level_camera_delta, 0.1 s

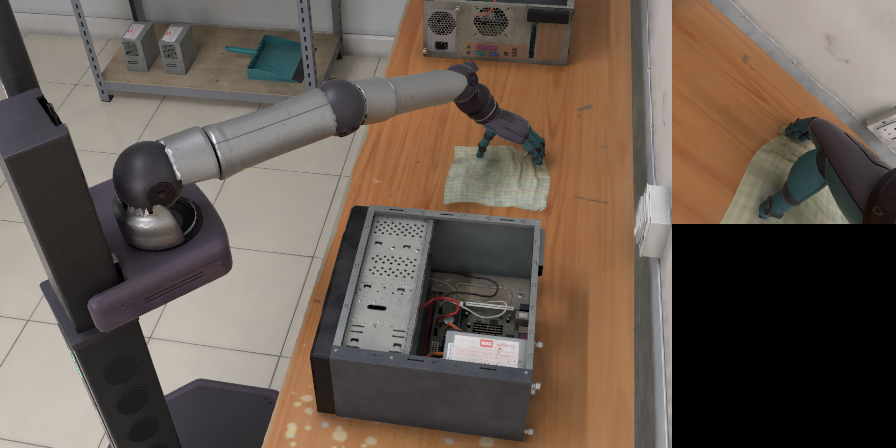R 298 1239 1491, 1 100 5, 100 -1 -8, 96, tips 15 -15 122, 21 108 122, 3 109 124, -12 110 120, -28 107 100. Camera 1252, -5 69 72, 100 7 0

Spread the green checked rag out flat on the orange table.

R500504500500500500500t500497499i500503499m501503499r500502499l500502498
